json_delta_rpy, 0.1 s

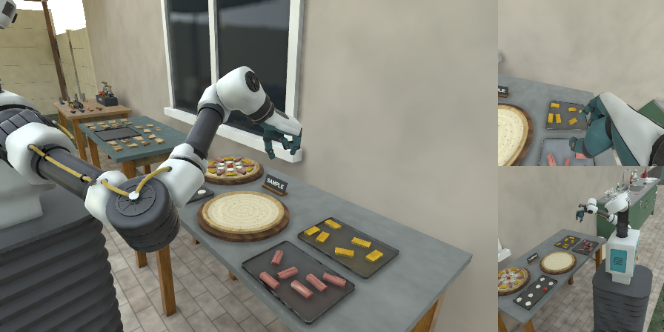R 481 -484 342, 23 14 -96, 82 -56 12, 25, tips 15 19 125, 15 75 125, 6 44 74, -10 40 66, -21 39 60. Base. Camera -121 -905 585, 70 62 -36, 67 -75 0

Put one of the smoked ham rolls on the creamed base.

{"arm": {"position": {"x": 4.2, "y": -3.8, "z": -23.1}, "rotation": {"roll": 0.9, "pitch": 0.3, "yaw": -3.2}}}
